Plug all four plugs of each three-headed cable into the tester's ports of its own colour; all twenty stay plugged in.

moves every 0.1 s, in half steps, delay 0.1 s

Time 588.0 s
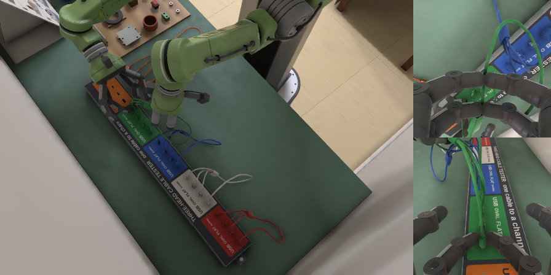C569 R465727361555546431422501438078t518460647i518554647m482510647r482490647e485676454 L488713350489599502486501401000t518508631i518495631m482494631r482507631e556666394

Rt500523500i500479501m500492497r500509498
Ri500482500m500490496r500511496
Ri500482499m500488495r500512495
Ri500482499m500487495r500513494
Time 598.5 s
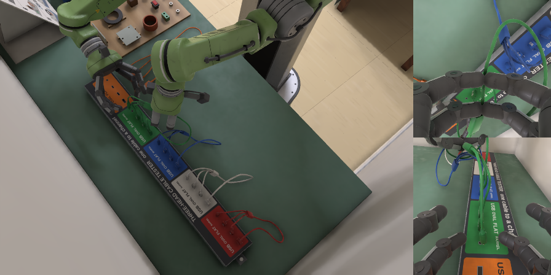C569 R462725365557534425424489436088t519454646i518557647m482527647r482473647e484677457 L488713350489599502486501401000t518508631i518495631m482494631r482507631e556666394

Rm500491500r500509500
Rm500486501r500514501
Rm500485501r500515501
Rm500487500r500513500
hold
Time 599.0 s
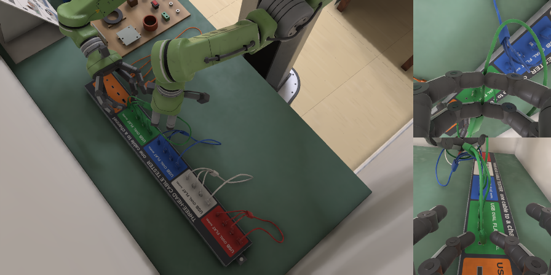C569 R462725365557534425424489436088t519454646i518557647m482513648r482487648e484677457 L488713350489599502486501401000t518508631i518495631m482494631r482507631e556666394

Rm500495499r500505499
Rm500495498r500505498
Rm500492497r500508497
Rm500490496r500510496
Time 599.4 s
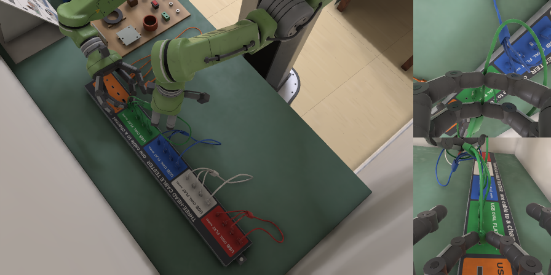C569 R462725365557534425424489436088t519454646i518557647m482511647r482490647e484677457 L488713350489599502486501401000t518508631i518495631m482494631r482507631e556666394

Rm500488495r500512495
Rm500486494r500513494
Rm500484493r500515493
R503498500503500500500
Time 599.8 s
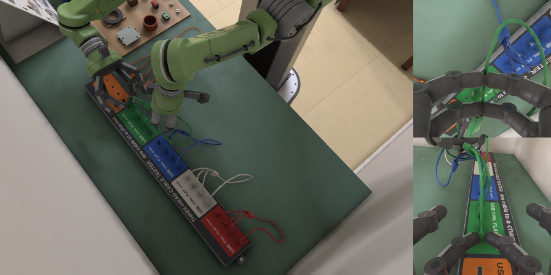C569 R462725365557534425424489436088t519454646i518557647m482510647r482490647e484677457 L488713350489599502486501401000t518508631i518495631m482494631r482507631e556666394

R505498496508500499500
R509500491517500497500
R510502490522500497500
R508502489521500495500
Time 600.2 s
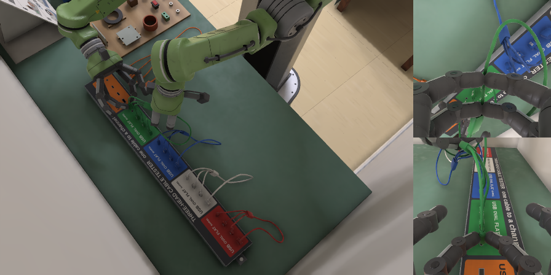C569 R463726363558540429423497436088t519454646i518557647m482510647r482490647e483676455 L488713350489599502486500401000t518508631i518495631m482494631r482507631e556666394

R506500495514500498500
hold
hold
hold
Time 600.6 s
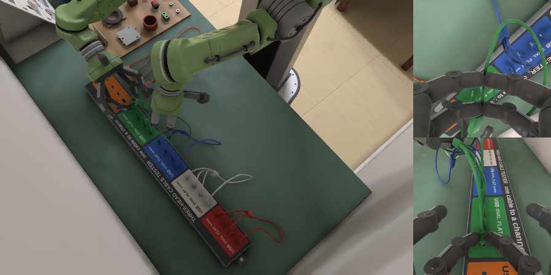C569 R464726362558544432423502436088t519454646i518557647m482510647r482490647e483675454 L488713350489599502486501401000t518508631i518495631m482494631r482507631e556666394

R500498500
hold
hold
R503500502
R503502502
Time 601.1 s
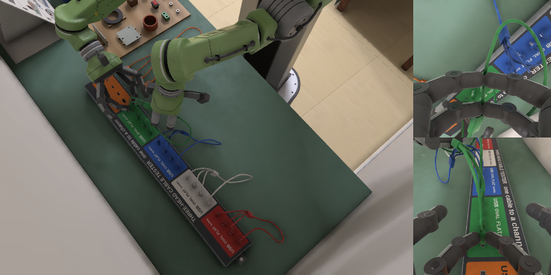C569 R464726362558544432423502436088t519454646i518557647m482510647r482490647e483675453 L488713350489599502486501401000t518508631i518495631m482494631r482507631e556666394

R502502501
R503502500
R503504500
R503504502
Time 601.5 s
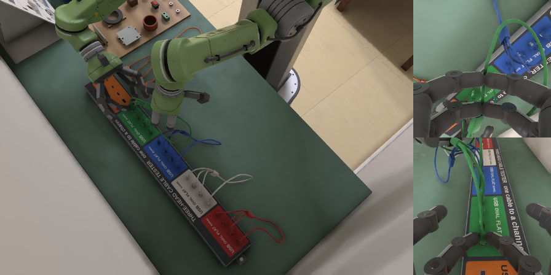C569 R464727362558544432423502436088t519454646i518557647m482510647r482491647e483675453 L488713350489599502486501401000t518508631i518495631m482494631r482507631e556666394

R503502502
R503502502
hold
hold
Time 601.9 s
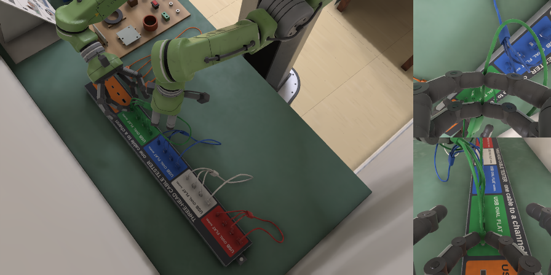C569 R464727362558544432423502436088t519454646i518557647m482509647r482491647e483675453 L488713350489599502486500401000t518508631i518495631m482494631r482507631e556666394

hold
R503502500 L507510500
L513522499
L512520501
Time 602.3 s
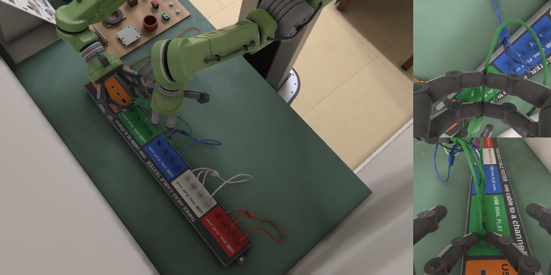C569 R464728362558544432423502436088t519454646i518557647m482509647r482491647e482675453 L489714350489599502486500401000t518508631i518495631m482494631r482507631e557668394

hold
hold
hold
hold
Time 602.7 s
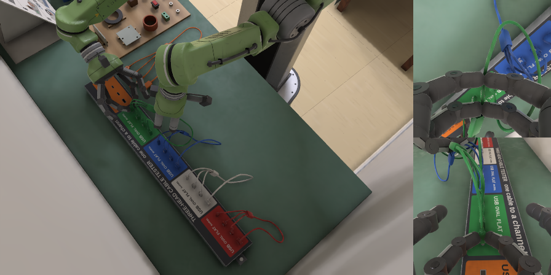C569 R464728362558544432423502436088t519454646i518557647m482509647r482491647e482675453 L490716350489599502486500401000t518508631i518495631m482494631r482507631e557668394

hold
Rm500507500r500491500
Rm500512500r500486499
Rm500514499r500487498
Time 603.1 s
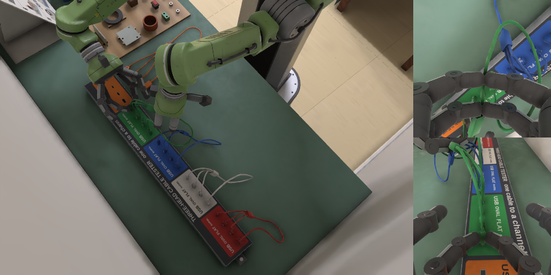C569 R464728362558544432423502436088t519454646i518557647m482511647r482488646e482675453 L490716350489599502486501401000t518508631i518495631m482494631r482507631e557668394

Rm500509500r500492500
Rm500499500r500501501
Rr500505501
Rm500495500
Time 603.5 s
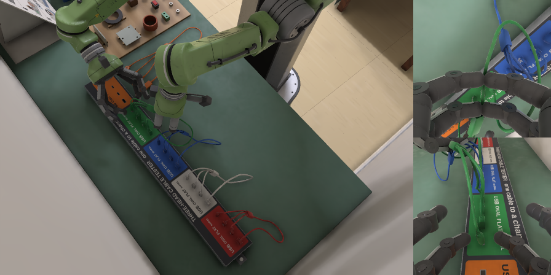C569 R464728362558544432423502436088t519454646i518557647m482520647r482479646e482675453 L490716350489599502486501401000t518508631i518495631m482494631r482507631e557668394

hold
hold
R505496504
R505494506
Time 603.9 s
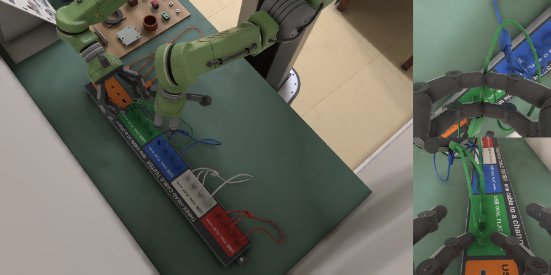C569 R464728362558544432423502436088t519454646i518557647m482516647r482483646e483675453 L490716350489599502486501401000t518508631i518495631m482494631r482507631e557668394

hold
hold
hold
hold
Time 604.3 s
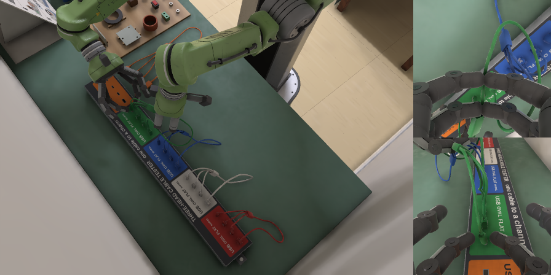C569 R464727363558544432423502436088t519454646i518557647m482516647r482483646e483675454 L490716350489599502486501401000t518508631i518495631m482494631r482507631e557668394

Rm500492500r500509500
hold
hold
Rm500495500
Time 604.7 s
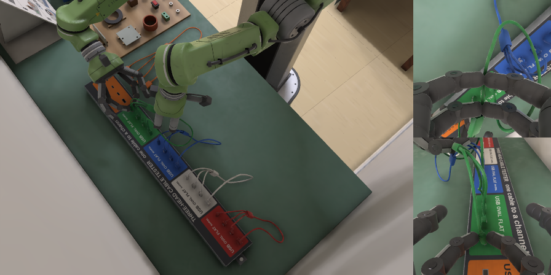C569 R464727363558544432423502436088t519454646i518557647m482511647r482489647e483675454 L490716350489599502486501401000t518508631i518495631m482494631r482507631e557668394

Rm500493499r500506499
Rm500490497r500509498
Rm500487496r500511497
Rm500486494r500513496
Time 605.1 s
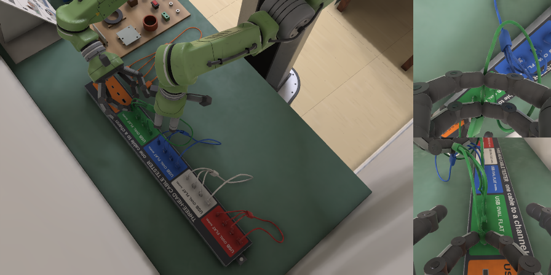C569 R464727363558544432423502436088t519454646i518557647m482510648r482490648e483675454 L490716350489599502486501401000t518508631i518495631m482494631r482507631e557668394

Rm500485492r500515494
Rm500484491r500517492
hold
hold
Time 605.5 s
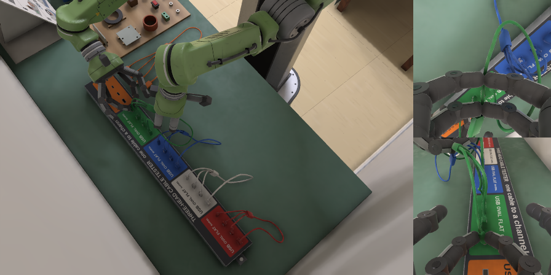C569 R464727363558544432423502436088t519454646i518557647m482510647r482490648e483675454 L490716350489599502486501401000t518508631i518495631m482494631r482507631e557668394

hold
Rm500497499r500503498
Rm500505500r500495499
Rm500507500r500492499
Rm500508499r500491500
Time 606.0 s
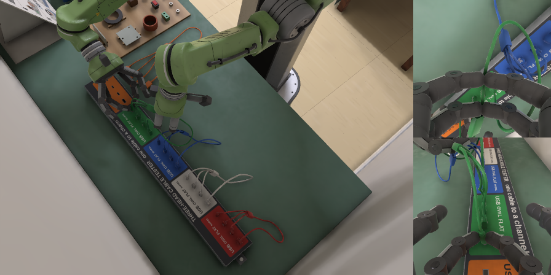C569 R464727363558544432423502436088t519454646i518557647m482512647r482488647e483675454 L490716350489599502486501401000t518508631i518495631m482494631r482507631e557668394

Rm500504500r500496501
Rm500499500r500501500
hold
hold
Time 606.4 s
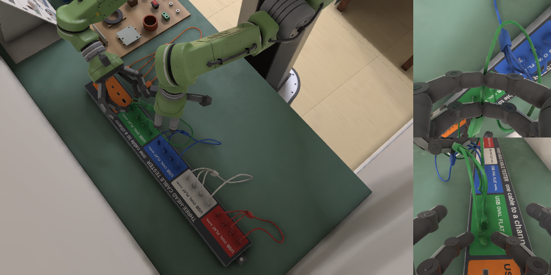C569 R464727363558544432423502436088t519454646i518557647m482516647r482483647e483675454 L490716350489599502486501401000t518508631i518495631m482494631r482507631e557668394

hold
hold
hold
R501498498
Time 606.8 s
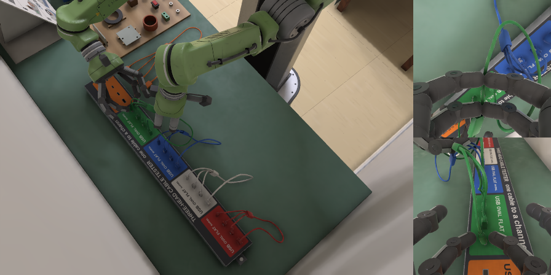C569 R464727363558544432423502436088t519454646i518557647m482515647r482485647e483675454 L490716350489599502486501401000t518508631i518495631m482494631r482507631e557668394

R502498497
hold
hold
hold
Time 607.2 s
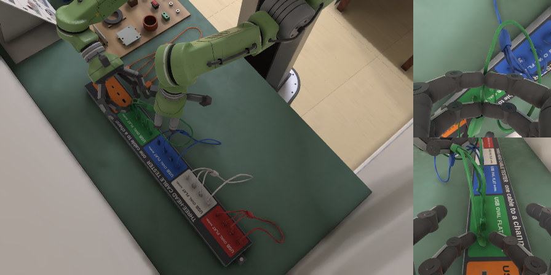C569 R464727362558544432423502436088t519454646i518557647m482515647r482485647e483675453 L490716350489599502486501401000t518508631i518495631m482494631r482507631e557668394

Rm500493500r500507500
hold
hold
Rm500495499r500506499
Rm500493498r500509497
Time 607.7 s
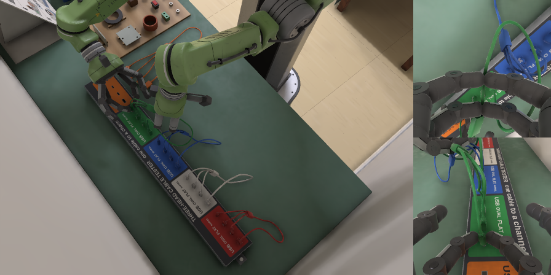C569 R464727362558544432423502436088t519454646i518557647m482511648r482489648e483675453 L490716350489599502486501401000t518508631i518495631m482494631r482507631e557668394

Rm500490497r500511496
Rm500488495r500513494
Rm500486494r500515493
Rm500484492r500517491
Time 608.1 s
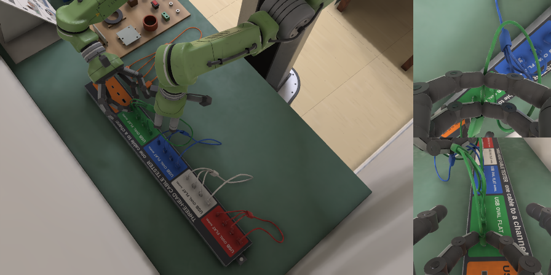C569 R464727362558544432423502436088t519454646i518557647m482510648r482490647e483675453 L490716350489599502486501401000t518508631i518495631m482494631r482507631e557668394

hold
hold
hold
R503498500
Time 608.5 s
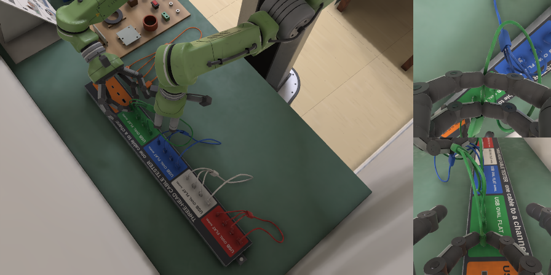C569 R464727362558544432423502436088t519454646i518557647m482510647r482491647e483675453 L490716350489599502486501401000t518508631i518495631m482494631r482507631e557668394

R501500498
hold
hold
hold
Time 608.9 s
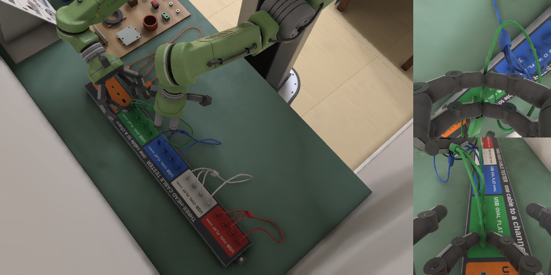C569 R464727362558544432423502436088t519454646i518557647m482510647r482491647e483675453 L490716350489599502486500401000t518508631i518495631m482494631r482507631e557668394

Rt500522500i500480500m500496499r500503500
Rt500531501i500473501m500494499r500504500
Rt500530500i500477502m500492498r500506500
Rt500518499i500481501m500490496r500509498
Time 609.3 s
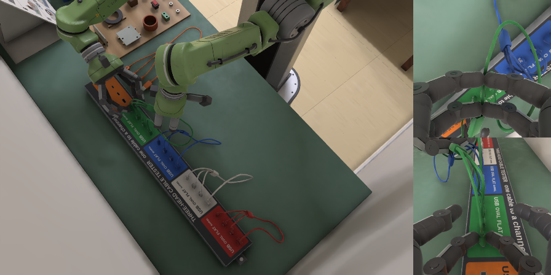C569 R464727362558544432423502436039t519481647i518536648m482510648r482489648e483675453 L490716350489599502486501401000t518508631i518495631m482494631r482507631e557668394

Ri500482500m500488495r500512496
Ri500481499m500487494r500514494
Ri500485498m500487493r500515492
Rm500486492
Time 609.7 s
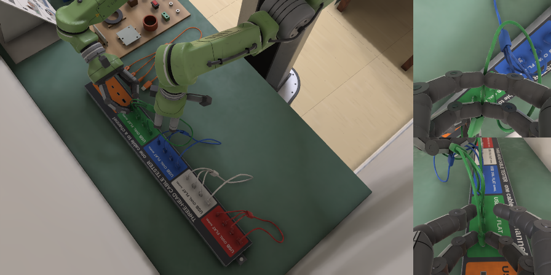C569 R464727362558544432423502436011t519489646i518516648m482509647r482489648e483675453 L490716350489599502486501401000t518508631i518495631m482494631r482507631e557668394

hold
hold
Rt500502500i500497500m500501500r500502499
Rt500504500i500495500m500501501
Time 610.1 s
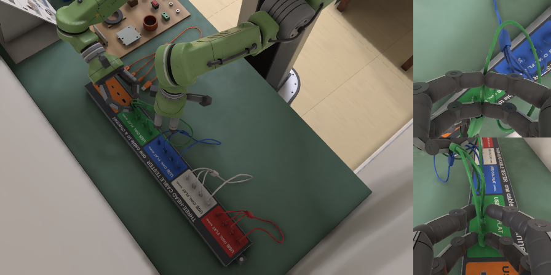C569 R464728362558544432423502436007t519489646i518511646m482509646r482489647e483675453 L490716350489599502486501401000t518508631i518495631m482494631r482507631e557668394

Rt500504500
Rt500504500i500495500m500499500
Rt499500500i500499500m500497499r500504499
Rt500508496i500487493m500484493r500516493
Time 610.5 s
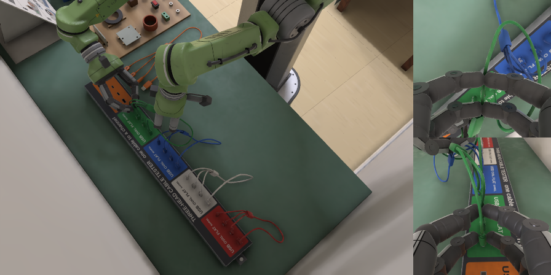C569 R464728362558544432423502436000t519493647i518507647m482511647r482489647e483675453 L490716350489599502486501401000t518508631i518495631m482494631r482507631e557668394

Rt500520488i500471481m500468481r500533480
Rt500530478i500459465m500455465r500545464
Rt500525483i500465473m500461472r500540471
Rt500518489i500473482m500469481r500532480
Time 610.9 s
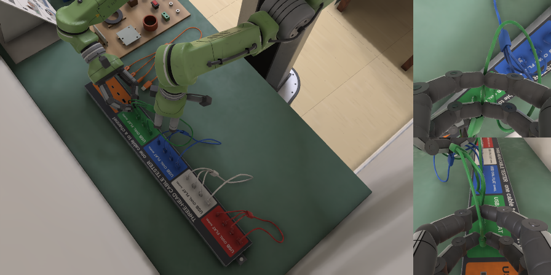C569 R464728362558544432423502436000t518495644i518505644m482509646r482492646e483675453 L490716350489599502486501401000t518508631i518495631m482494631r482507631e557668394

Rt500510494i500482490m500477489r500523488
Rt500503497i500492496m500486494r500514494
Rt500497500i500502500m500496498r500505498
Rt500497500m500495498r500505498
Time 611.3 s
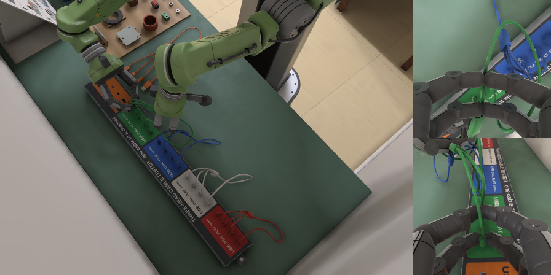C569 R464728362558544432423502436000t518493645i518505645m482510647r482491647e483675453 L490716350489599502486501401000t518508631i518495631m482494631r482507631e557668394

R502500501m500495498
R502504501t500505497i500493496m500486494r500514494
R503508502t500519489i500474483m500468481r500532480
R503510502t500530480i500461468m500455465r500546464
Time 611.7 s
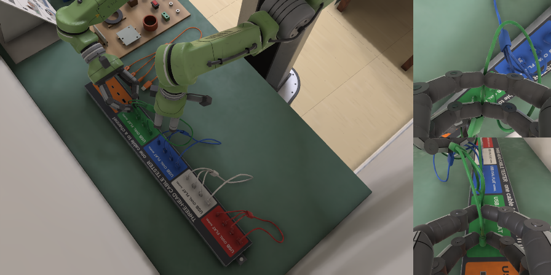C569 R464728362558544432423502436000t518493643i518504643m482509646r482491646e482675453 L490716350489599502486500401000t518508631i518495631m482494631r482507631e557668394

R503510502t500524484i500468475m500460471r500541470
R503508502t500517490i500476484m500468480r500533480
Rt500510494i500484491m500476487r500525487
Rt500503498i500494497m500485493r500516493
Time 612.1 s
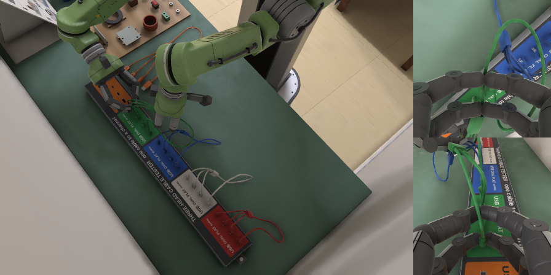C569 R464728362558544431423501436000t518494643i518504643m482509646r482492646e482675453 L490716350489599502486500401000t518508631i518495631m482494631r482507631e557668394

Rt500496501i500504502m500494498r500506498
Rt500495502i500506503m500496499r500505499
Rt500496501i500505502
Rt500499500i500502501r500506498
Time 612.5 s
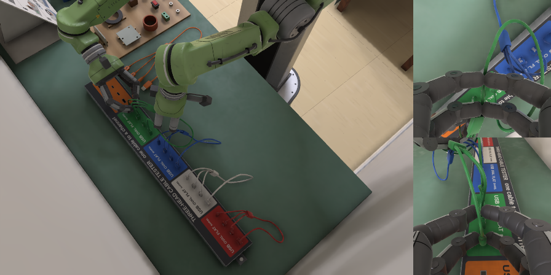C569 R464729362558544432423502436004t518489645i518509645m482510646r482490647e482675453 L490716350489599502486501401000t518508631i518495631m482494631r482507631e557668394

Rt500504499i500495498m500490496r500510496
Rt500519491i500475485m500471484r500529483
Rt500530482i500461470m500457468r500544467
Rt500529479i500461467m500454462r500547461
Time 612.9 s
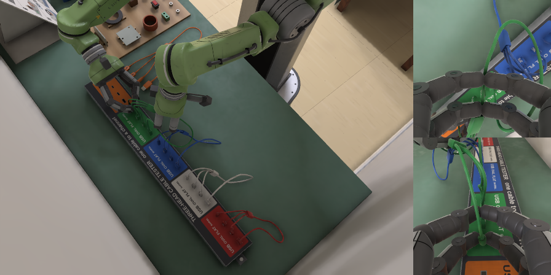C569 R464729362558544432423502436000t518494643i518504643m482509646r482492646e482675453 L490716350489599502486501401000t518508631i518495631m482494631r482507631e557668394

Rt500527480i500463468
Rt500525482i500464471m500463470r500539467
R500502507t500527481i500461468m500461468r500541464
R501502506t500492504i500507504m500506503r500499502
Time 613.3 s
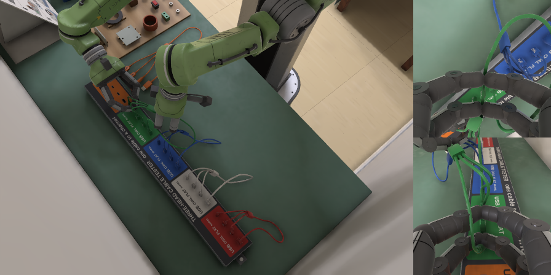C569 R465729361558544431423502436000t518495642i518504643m482504643r482495645e483675453 L490716350489599502486501401000t518508631i518495631m482494631r482507631e557668395

R500502503t500495504i500503504r500502502
hold
Rt500501502i500499502r500500499
Rt500503501i500496501r500501499
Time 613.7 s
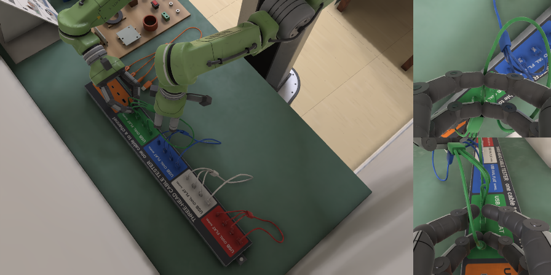C569 R465729361558544432423502436001t518491647i518507647m482509646r482494648e483675452 L490716350489599502486500401000t518508631i518495631m482494631r482507631e557668394

R502500501t500504500i500495500
Rt500508496i500489494m500489496r500514494 L502498501
Rt500522488i500470480m500470483r500534480
Rt500533477i500457463m500457466r500546462
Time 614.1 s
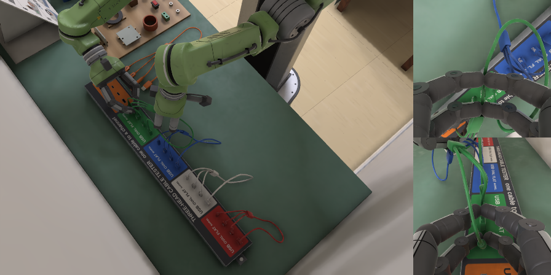C569 R465729361558544432423502436000t518494646i518504646m482506645r482496647e483675452 L490716350489599502486501401000t518508631i518495631m482494631r482507631e557668394

Rt500534475i500455459m500456462r500546458
Rm500457463
Ri500455460m500458464r500545459
hold
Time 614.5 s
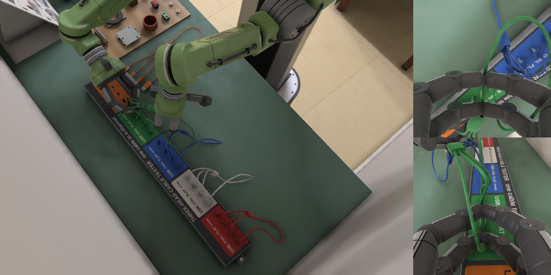C569 R465729361558544432423502436000t518496645i518504646m482505645r482497646e483675452 L490716350489599502486501401000t518508631i518495631m482494631r482507631e557668394

Rt500499498i500487491m500492495r500513491
Rt500477503i500511501m500511501r500491500
Rt500477502i500517504
Rt500475502i500519506m500513501r500491499
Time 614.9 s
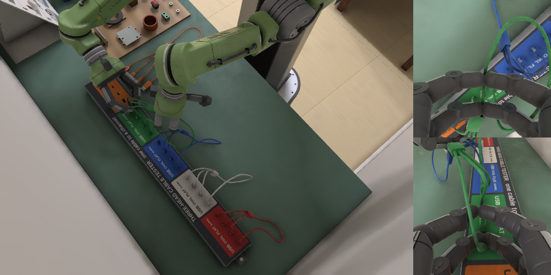C569 R465730361558544432423502436015t518479647i518510646m482511645r482491646e483675452 L490716350489599502486500401000t518508631i518495631m482494631r482507631e557668394

Rt500475499i500520504m500514501r500491498
Ri500517502m500514501r500490499
Ri500516500r500486501
Ri500516500m500505501r500487502
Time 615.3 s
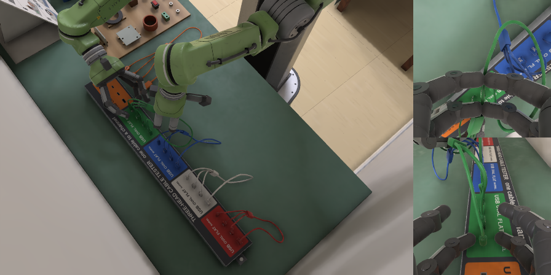C569 R465730361558544432423502436061t518455647i518531651m482526646r482481645e483675452 L490716350489599502486500401000t518508631i518495631m482494631r482507631e557668394

Ri500515499r500492502
Ri500515498r500496501
Ri500514497
Ri500513497
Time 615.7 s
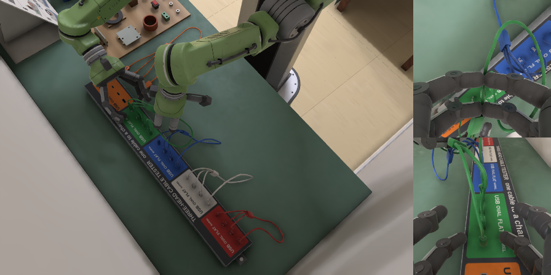C569 R465729361558544432423502436079t518454646i518549649m482528647r482473647e483675452 L490716350489599502486501401000t518508631i518495631m482494631r482507631e557668394

hold
R500496503t500506500i500498499m500494500r500506500
R498492506t500511500i500490499m500489500r500511500
R497490508t500512500m500494500
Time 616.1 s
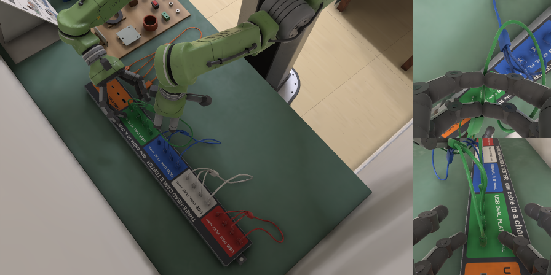C569 R464729362558544432423502436077t518459647i518552647m482523647r482477647e483675453 L490716350489599502486501401000t518508631i518495631m482494631r482507631e557668394

R495490506t500512500i500489500m500494500r500505500
R496492505t500512500i500488500m500496500r500503500
Rt500512500i500488500
Rt500512500i500488500
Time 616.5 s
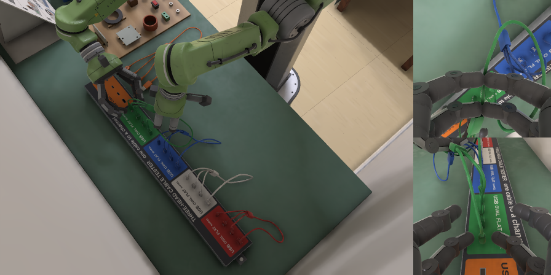C569 R463728363558544432423502436048t518474647i518538647m482517647r482483647e482675453 L490716350489599502486501401000t518508631i518495631m482494631r482507631e557668394

Rt500505500i500488500
Rt500505500i500488500
Rt500503500i500488500
Rt500501500
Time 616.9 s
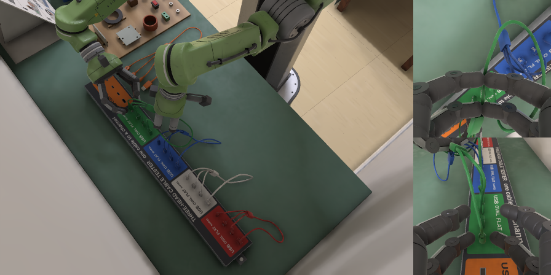C569 R463728363558544432423502436027t518482647i518525647m482516647r482483647e482675453 L490716350489599502486501401000t518508631i518495631m482494631r482507631e557668394

Rt500509497i500489497m500485495r500515495
Rt500503500i500498500m500496500r500504500
Rt500504500i500496500m500495500r500504500
Rt500502501m500503501r500497501
